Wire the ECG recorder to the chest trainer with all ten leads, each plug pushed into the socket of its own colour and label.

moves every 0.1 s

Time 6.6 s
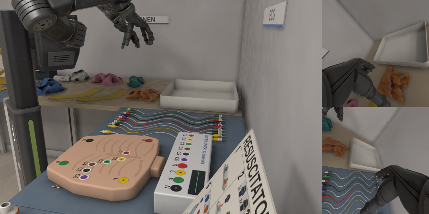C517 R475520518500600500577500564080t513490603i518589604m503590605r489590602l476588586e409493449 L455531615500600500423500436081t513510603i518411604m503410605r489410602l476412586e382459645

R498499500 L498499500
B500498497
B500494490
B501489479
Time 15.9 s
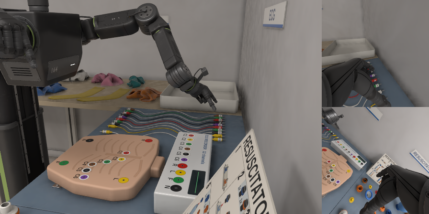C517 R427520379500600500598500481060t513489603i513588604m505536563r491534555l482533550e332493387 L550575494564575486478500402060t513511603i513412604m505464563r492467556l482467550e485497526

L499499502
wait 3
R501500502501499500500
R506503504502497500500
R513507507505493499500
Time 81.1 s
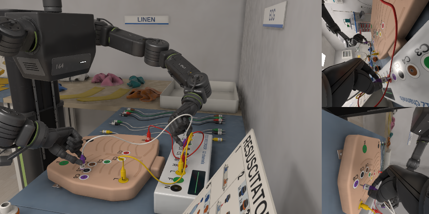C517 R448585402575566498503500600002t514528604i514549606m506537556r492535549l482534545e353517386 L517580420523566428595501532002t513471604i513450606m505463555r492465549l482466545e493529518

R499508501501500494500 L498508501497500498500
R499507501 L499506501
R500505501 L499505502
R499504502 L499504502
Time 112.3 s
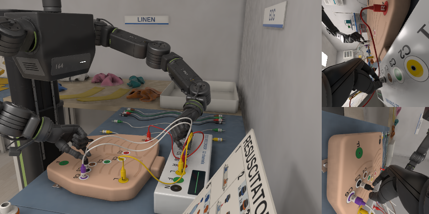C517 R448587411575564481520505598008t510525605i513554606m505537559r492534552l482534548e351516387 L519588428522564427595503531000t514469604i513451605m506462553r492464547l482465543e495532524

Rt503499500m500499503r500500502
Rt502505500i500495500m500500503r500500504l500500502
R500501501t501506500i500494500m500500502
Ri501494500l500500501
R500502501t501505500i501493500
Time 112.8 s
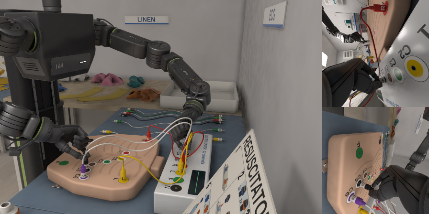C517 R448587411575564481520505598001t512529605i513549606m505536562r492534556l482533550e351516387 L519588428522564427595503531000t514469604i513451605m506462553r492464547l482465543e495532524

R500502501t501505500i501494500 Lt508467481i509534478
Rt501504499i501495498
R501503500t501509497i501490496m500500498r500500498l500500498
R501503500t502514494i502486493m500500497l501500498
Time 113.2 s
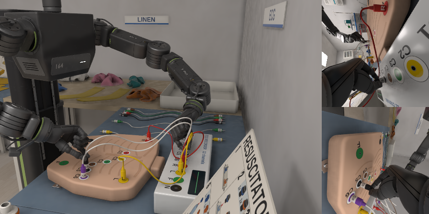C517 R448588411575564481520505598000t512530605i513547606m505536562r492534556l482533550e352516387 L519588428522564427595503531000t514469604i513451605m506462553r492464547l482465543e495532523

Rt503519493i504482492r500500497
Rt503518493i504481492m500500497l501500498
Rm500500497r499500498
Rr499500498l500500498
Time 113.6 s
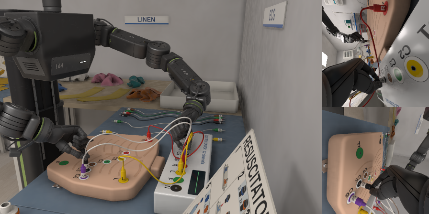C517 R448588411575564481520505598000t512533604i514545605m505537558r492534552l483533547e352517387 L519588428522564427595503531000t514469604i513451605m506462553r492464547l482465543e495532523

Rm500500497r500500498l500500498
R500504499t502516494i503483493r500500498
R500506499t502514494i503485493m500500497r500500498l500500498
R500508498t502514495i503485494r500500498
R500510497t502513495m500500498r500500498l500501498
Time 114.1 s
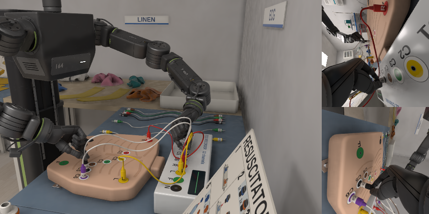C517 R449588411575563481520505598000t511533604i514544605m505537554r492534550l482533545e352517387 L519588428522564427595503531000t514469604i513451605m506462553r492464547l482465543e495532523

R500511498i502488495m500501498r500501498
R500512498t503512496
R500511499l500501499
Rr500501499
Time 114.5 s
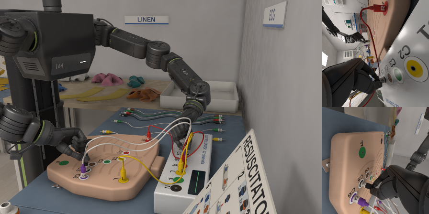C517 R449589411575563481520505598000t511534604i514544605m505538553r492535548l482534543e352517387 L519588428522564427595503531000t514469604i513451605m506462553r492464547l482465543e495532523

Rt503511496
Rl500501500
Rr499501499
hold
R499508499t503510496i502489495r500501500 Lt506476489i506526487
R500504500t502503498i501496498m500500502r500500501l500500501 L500501501t502493498i501508498
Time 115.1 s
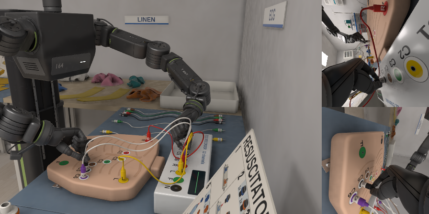C517 R449589411575563481520505598000t511533604i514544605m505538553r491536547l482535543e353518387 L519588428522564427595503531000t514469604i513451605m506462553r492464547l482465543e495532523

R500501501t502492500i500509500m500499506r500499503l501498504 L500499502t500501500i500499500
R500500501t502485501i499516501m500498507r500498507l501497505 Li500499500
Rt501484501i499517500m500499507l501498506 L499498502t501502500i500499500
R497496502t501488501i499512500 L497494506t501503500i500499500
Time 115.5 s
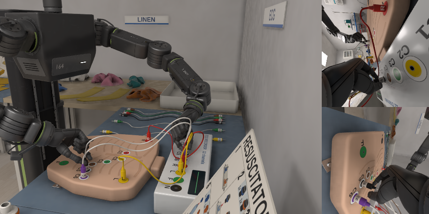C517 R449590411574564481520505598012t513521604i513558606m505536560r492534553l482533548e352518387 L519588428522565427595503532003t514471604i513448606m506462553r492464547l482465543e496531525

R494493504t500495500i499504500r500499502 L495488512500501499500t500507500i500495499m500500502r500500501l500500501
R490489504t500499500r500500501 L493477519501502498500t499513500i500490499
R489484505i500499500m500500501r500500501 L492467524504506496500t499510500i500492499m500501506r500502505l501502504e515465524
R489480507501500503500r500500501 L495459528508512490500t499506500i500495500m499500505r500501503l500501503
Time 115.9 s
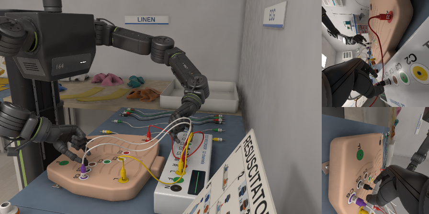C517 R447587412575564481520505598020t513517605i512562605m505536562r492534555l482533550e350515387 L517582433522565428596500530018t513482604i513440605m506463556r492465549l482466544e499525532

R492476511503501507500 L499456531513519485500m499500505r500502504l501502503
R495475516505502511500 L504458534517523481500m500500504r500501503l501501502
R498474521506503515500 L509462535519525479500m500500502l501501502
R502475526507503519500 L514468536520526478500m500500502r500500502
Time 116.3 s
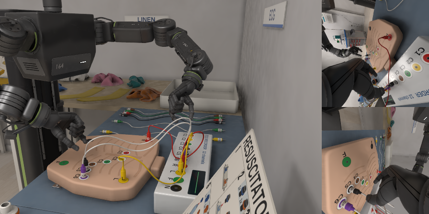C517 R444579416567572483521503598019t513517605i513562605m505536562r492534555l482533550e347511388 L517569443520572434598479506020t513483604i513438605m505463561r492467553l482468548e502508535

R505476531508504521500 L517473536520526478500m500500501l500500501
R508478536509505523500 L520478537520526478500r500500501l500500501
R510479541510506524500 L522482538521526478500r500500501
R512481547510506525500e548526486 L523486537520526478500
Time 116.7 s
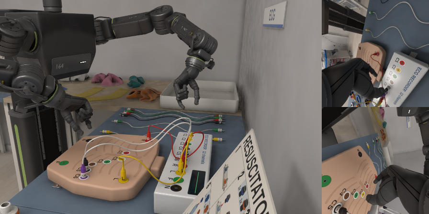C517 R446572427547588488525500597019t513517605i513562605m505536562r492534555l482533550e354515386 L523562455521581445587459472020t513483604i513438605m505463562r492467555l482468549e500497533

R512483549509505525500 L523490535519525480500l500499501
R510487542507504521500 L519494528515520484500
R507491532505503515500 L514497521512514488500
R504495519
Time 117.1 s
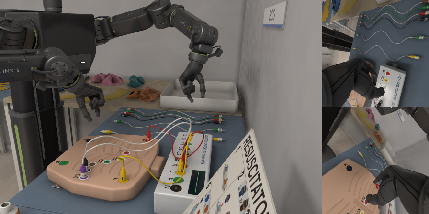C517 R448568441524597494530498595019t513517605i513562605m505536562r492534555l482533550e370522383 L530560465524585454568451446020t513483604i513438605m505463562r492466555l482467550e498491532

R501498510502501504500
L500499503
hold
hold
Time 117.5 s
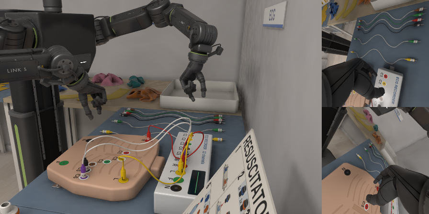C517 R449568443520598496531498595019t513517605i513562605m505536562r492534555l482533550e373523383 L530559466526586456565451442020t513483604i513438605m505463562r492466555l482467550e498490531

hold
hold
L500500501
R499499502 L499501501
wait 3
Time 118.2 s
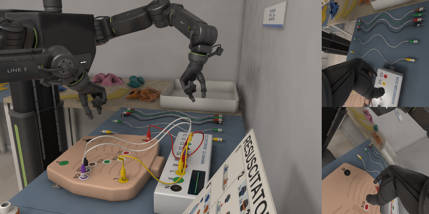C517 R449568443520598496531498595019t513517605i513562605m505536562r492534555l482533550e373523383 L530560466526586456565451442020t513483604i513438605m505463562r492466555l482467550e498491531

hold
R499500501 B500502506
B499507520
B498513537
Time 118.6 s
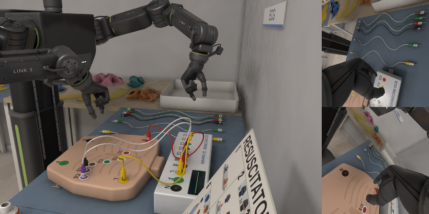C517 R452568446521598497527497596019t513517605i513562605m505536562r492534555l482533550e376523383 L532560473528586458568451445020t513483604i513438605m505463562r492466555l482467550e498491535

B497517551
B497520558
B497520558
B497517551
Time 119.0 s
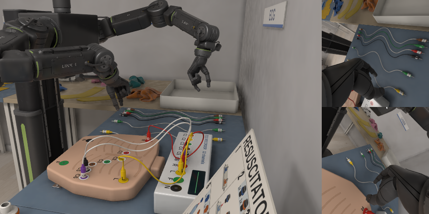C517 R465568468521598500510498599019t513517605i513562605m505536562r492534555l482533550e400524391 L540560508534586462576451457020t513483604i513438605m505463562r492466555l482467550e495491561

B498512537
B499506518
hold
hold
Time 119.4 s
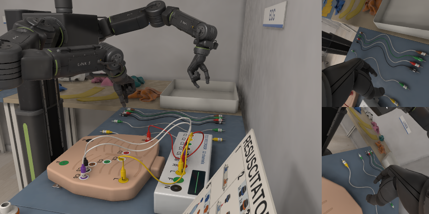C517 R467568474521598501505498600019t513517605i513562605m505536562r492534555l482533550e410523396 L540560517536586464578451461020t513483604i513438605m505463562r492466555l482467550e492491572

L499499499
hold
hold
R501498508500501503500 L502500506502502498500
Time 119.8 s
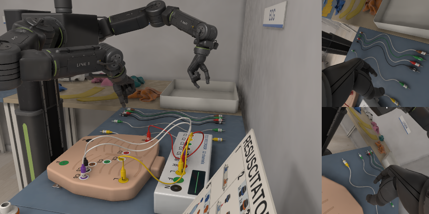C517 R467568474521598501505498600019t513517605i513562605m505536562r492534555l482533550e409523396 L541560517536586464578451461020t513483604i513438605m505463562r492466555l482467550e492491571

R503497515501501507500 L506501508505506496500
R503495532502502514500 L510502517510512492500
R503495550503503520500 L513505526515517489500
R502495564503504525500 L514507533518520488500
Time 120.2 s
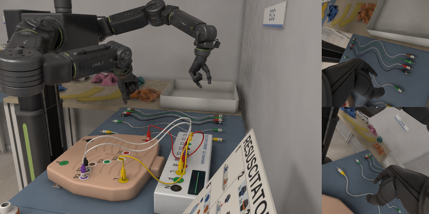C517 R468567484505600503508496600019t513517605i513562605m505536562r492534555l482533550e420527399 L544561522539587469567450445020t513483604i513438605m505463562r492466555l482467550e492490571

R501497572503505527500 L515510536520521487500
R500499575503505527500e570519547 L515513535520521487500
R499502576503505527500e564518552 L514515533520520487500
R499505576504505526500e556519556 L514517531519520487500e501504501
